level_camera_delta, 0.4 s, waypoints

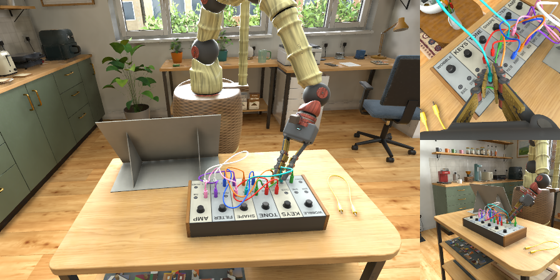R 217 472 628, -43 79 -44, -72 -1 69, 11. Base. Camera 576, -2 48 88, 100 4 0

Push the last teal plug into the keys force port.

R505503505511500489496 B500500500
